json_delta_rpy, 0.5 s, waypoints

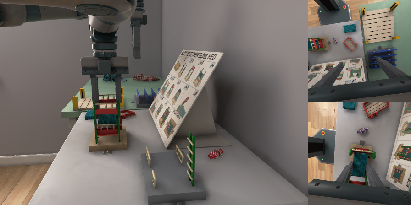R 480 32 888, 0 0 -100, 100 -1 0, 49. L 586 348 1045, 0 0 -100, 0 100 0, 128. Base. Camera 527 -668 1085, 13 96 -23, 99 -13 0

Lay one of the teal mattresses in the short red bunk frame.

{"right": {"position": {"x": 0.7, "y": 0.3, "z": -11.0}, "rotation": {"roll": 0.0, "pitch": -0.1, "yaw": 0.5}, "grip": 0.37}, "left": {"position": {"x": 0.1, "y": 0.0, "z": -0.1}, "rotation": {"roll": 0.1, "pitch": 0.1, "yaw": 0.0}}, "base": {"forward": 0.1, "left": 0.0, "turn_left": 0.0}}
